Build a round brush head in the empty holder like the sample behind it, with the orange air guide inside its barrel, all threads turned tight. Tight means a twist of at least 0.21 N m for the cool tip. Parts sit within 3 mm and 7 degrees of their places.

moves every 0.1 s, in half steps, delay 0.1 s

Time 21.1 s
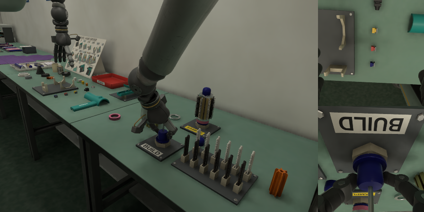C522 R510583407529588538420500560027t500476644i523586642m500521646r477584643e519472322 L381550529501600500571499430126t500576645i523426647m500426647r477426647e332422515

R499500498
hold
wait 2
Rt500508498i500499500m500489497r500503498
Rt500502500i500499500m500497500r500501500
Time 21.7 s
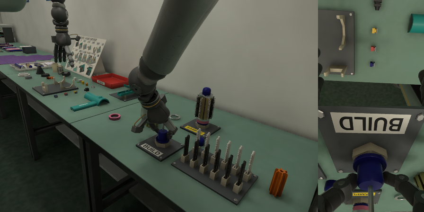C522 R510583407529588538420500560028t500475644i523585642m500521646r477584643e519472322 L381550530501600500571499430126t500576645i523426647m500426647r477426647e332422515

R499498496t500499500i500501500m500501500
hold
Rt500499499i500501500m500500499
Rt500499500m500500499r500499501
Rt500496500i500502499m500504500r500503498
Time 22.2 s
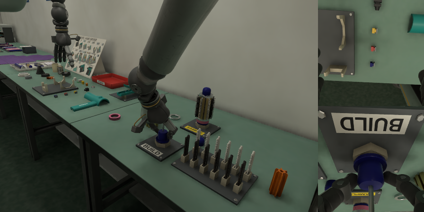C522 R510582407529588538420500560032t500474644i523587641m500523646r477585643e519472322 L381550530501600500571499430126t500576645i523426647m500426647r477426647e332422515

Rt500492500i500508494m500509500r500509494
Rt500493500m500509500r500507495
Rt500496500m500505500r500513491
Ri500512490r500508494
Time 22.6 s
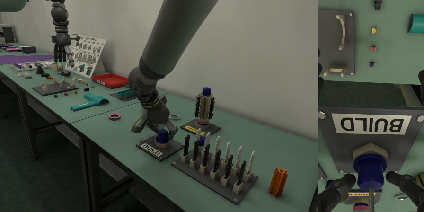C522 R510583407529588538420500560045t500468644i523590639m500531646r477589640e519472322 L381550529501600500571499430126t500576645i523426647m500426647r477426647e332422515

Rr500508494
Ri500511491r500504497
Rr500504497
Rr500504497
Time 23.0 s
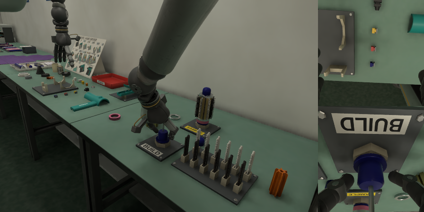C522 R510582407529588538420500560046t500468644i523598634m500531646r477596635e519472322 L381550530501600500571499430126t500576645i523426647m500426647r477426647e332422515

Rr500504496
Ri500504496r500504496
R497494497t500496500m500503500
R491476490t500493500m500507500r500507494
R487456483t500490500m500510500
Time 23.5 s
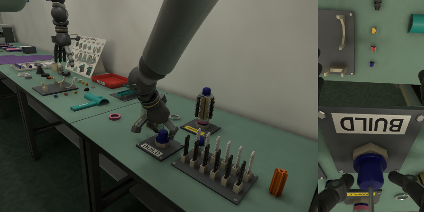C522 R510582407529588538420500560048t500467644i523600632m500532646r477597634e518471320 L381550530500600500571499430126t500576645i523426647m500426647r477426647e332422515

R484444480t500489500m500511500
R486434481r500502498
R491414490500498500500
R491398505500496500500
